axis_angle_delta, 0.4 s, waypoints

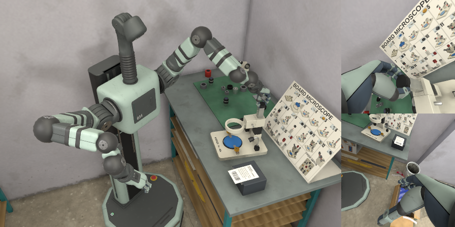R 378 -307 254, -48 5 -88, 71 60 -35, 81, tips 13 -10 103, 18 89 104, 3 90 105, -11 90 102. L 500 404 251, -1 0 -100, -20 -98 0, 27, tips 14 -19 104, 20 -59 105, 5 -58 105, -8 -34 50. Base. Camera 1007 -756 1209, -53 56 -64, 75 67 -4

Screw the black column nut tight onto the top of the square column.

right position: 0.0 0.1 0.0; rotation: -1.00 -0.03 -0.04 0.1; thumb: 0.0 0.0 0.0; index: 0.0 0.0 0.0; middle: 0.0 0.0 0.0; ring: 0.0 0.0 0.0
left position: 0.0 0.1 0.1; rotation: -0.01 0.00 -1.00 44.2; gripper: 1.2; thumb: 0.0 -2.2 -0.7; index: -0.2 1.0 -0.3; middle: 0.0 1.0 -0.4; ring: 0.0 -0.1 -0.3
base: 0.0 0.0 0.0
